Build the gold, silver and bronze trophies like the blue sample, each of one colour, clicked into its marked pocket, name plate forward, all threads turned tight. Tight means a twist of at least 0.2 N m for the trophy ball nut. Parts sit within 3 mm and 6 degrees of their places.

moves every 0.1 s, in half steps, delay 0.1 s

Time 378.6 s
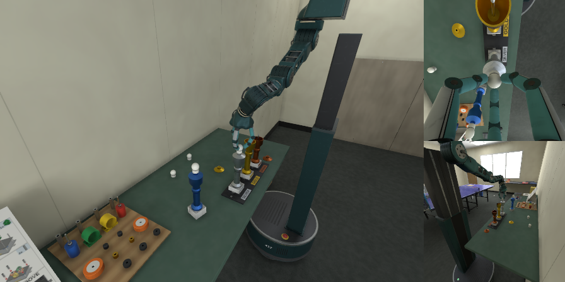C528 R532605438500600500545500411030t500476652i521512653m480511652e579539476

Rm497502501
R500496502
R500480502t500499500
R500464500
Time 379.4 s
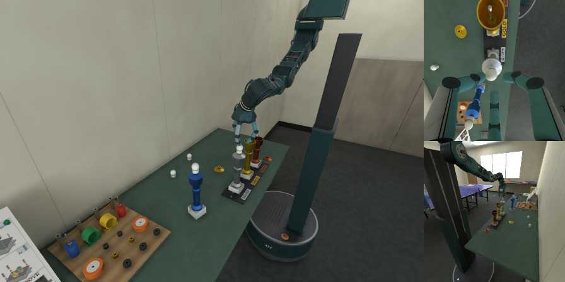C528 R535597437500600503548502412038t500473652i523513653m476514653e580538475

R575514463510484500500
R579542474506484501500
R576570492502486502500
R568584508498488502500
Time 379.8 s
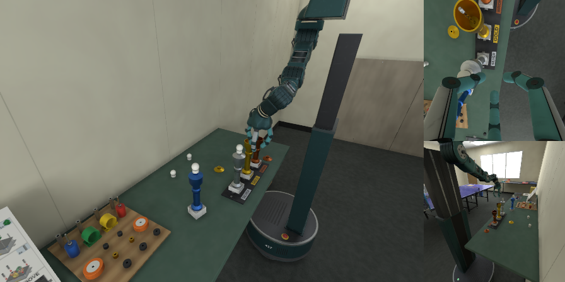C528 R550602430499600509557508418038t500473652i523513653m476514653e588538470

R563590524495490503500
R562588532493492503500
R563584540491494503500
R562580546490496502500
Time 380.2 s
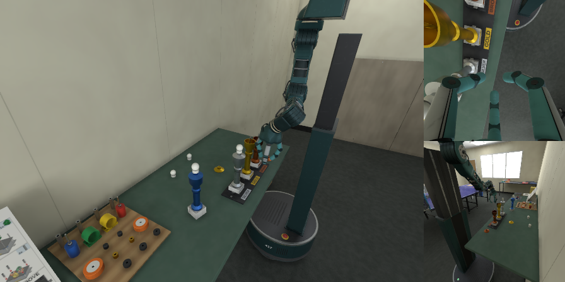C528 R563620435496600505562507422038t500473652i523513653m476514653e600558478

R562574556490496502500
R561568566490498502500
R559562574490500502500
R558556580492502501500
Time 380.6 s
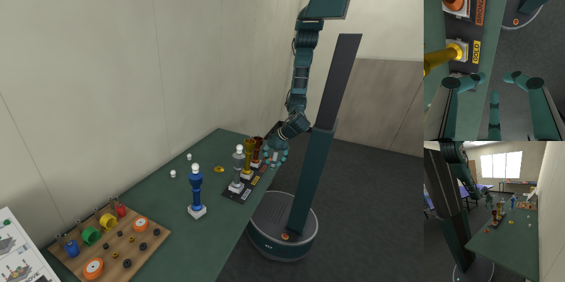C528 R576636447494600498564502423038t500473652i523513653m476514653e610576495

R556550584492502501500
R553546587494504499500
R546540592496504499500
R537532599498506498500
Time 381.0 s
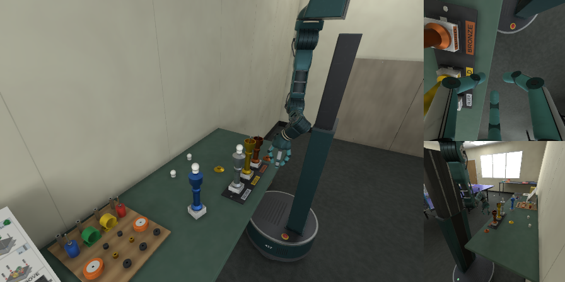C528 R588646465493599492562498422038t500473652i523513653m476514653e618586517

R522524605501508496500
R509520609505510495500
R499516609507510495500
R495512611507510495500
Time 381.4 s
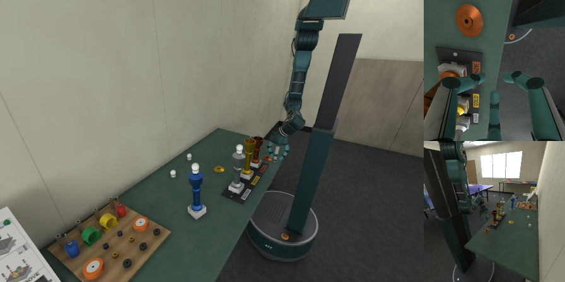C528 R592651487495600494557498418038t500473652i523513653m476514653e624589537

R492510606507512495500
R493512596507512495500
R495512574507510497500
R496514554507508497500
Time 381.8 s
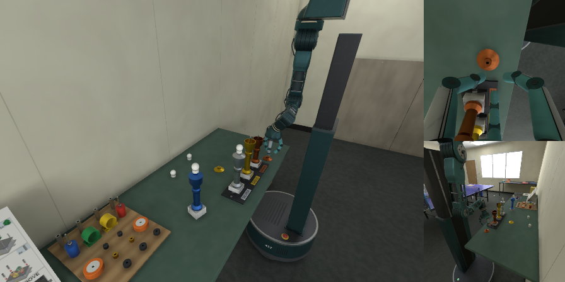C528 R591653509499600498551499414038t500473652i523513653m476514653e630588551

R498520528
R499524508
R498518498
R498510498
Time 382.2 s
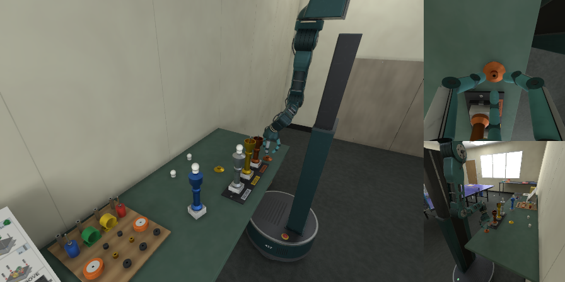C528 R591658514500600500548500412038t500473652i523513653m476514653e633588554

hold
hold
hold
R500518500t500501500i498499500m502499500
R500536502t500505498i493496497m507496497
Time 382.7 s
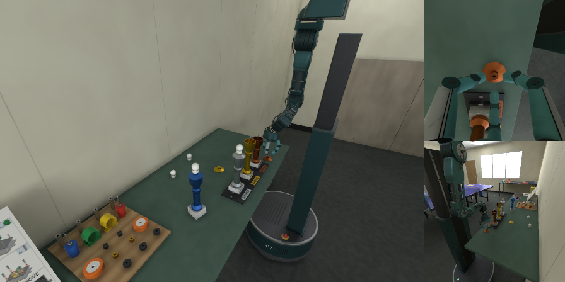C528 R590658514500600500548500412038t500473652i523513653m476514653e633588553

R500540502t500502500i498499500m502499500
R502532500498500500500t500503499i496498498m504497498
R500518500t500507498i491495496m510494496
R500506500t500501500i499499500m501499500
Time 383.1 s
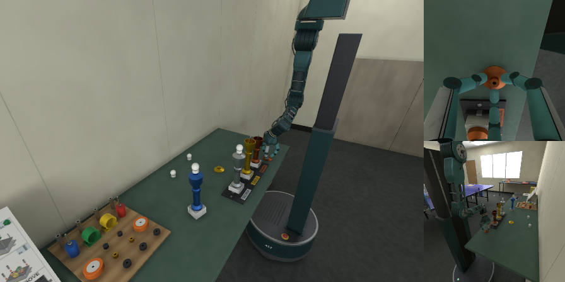C528 R590666514500600500548500412030t500476652i520511652m480511652e632588552

R500500500t500505499i494497498m506497498
Rt500496502i506504503m494504503
Rt500499501i502501502m498501502
Rt500504501i498499502m500500502
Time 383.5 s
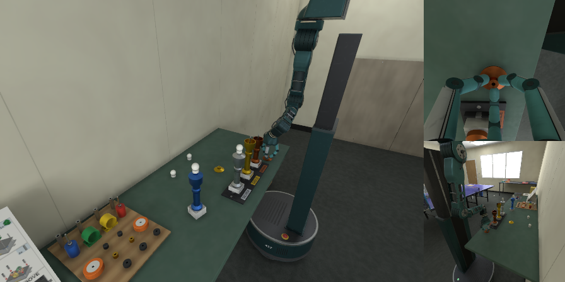C528 R590666514500600500548500412020t500480651i515509650m485509650e632588552

Rt500510501i493496501
Rt500504500i497498500m504498500
Rt500498500i496497500m504498500
Rm504498500
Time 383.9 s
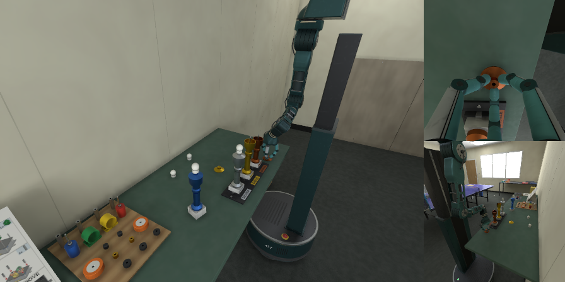C528 R590666514500600500548500413018t500483653i515509653m485509652e632588552

Rt500509497i492496496m505497497
Rt500515494i486492491m513493492
Rt500519492i481489487m518490488
Rt500517492i482490489
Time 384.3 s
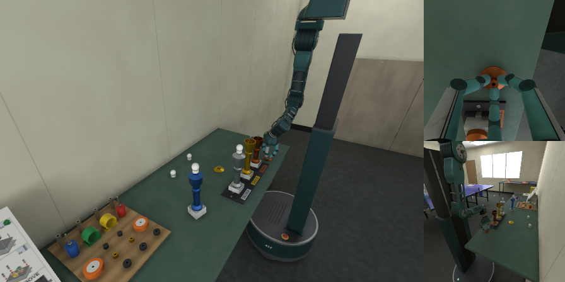C528 R591666514500600499548499413015t500483652i513507652m486508652e632588552

R500500500
R500488500
R500472500
R500456500
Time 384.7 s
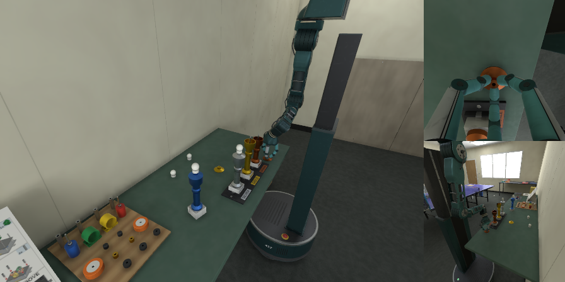C528 R590665514500600499548499412014t500484652i512507652m487508651e632588552

R500450500
R500456500
R500468500
R500482500
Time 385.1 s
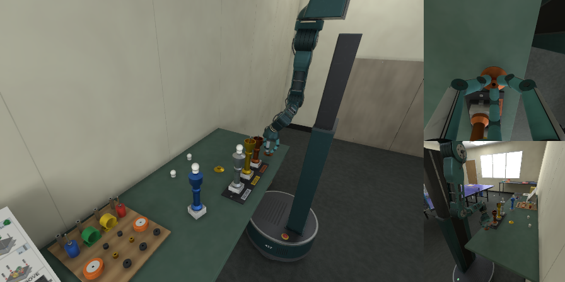C528 R591656514500600499548500413014t500484652i512507652m487508651e633588554

hold
Ri482491490m518491490
Ri482491490m518491490
Ri482491490m518491490
Ri482491490m518491490
Ri482492489m518491489 B496500500
